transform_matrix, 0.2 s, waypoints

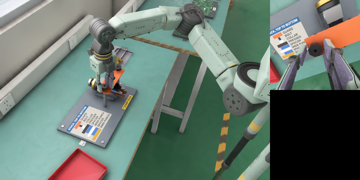R 725 126 145, 0 0 -100, -32 -95 0, 36. Base. Camera 344 685 806, 28 -64 -71, -89 -46 6
matrix: 0.948 -0.317 0.002 0.725 -0.317 -0.948 0.001 0.126 0.001 -0.002 -1.000 0.145; gripper: 0.036
base: 0.000 0.000 0.000

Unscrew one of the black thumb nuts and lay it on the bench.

matrix: 0.734 -0.679 0.001 0.725 -0.679 -0.734 0.004 0.126 -0.002 -0.004 -1.000 0.146; gripper: 0.019
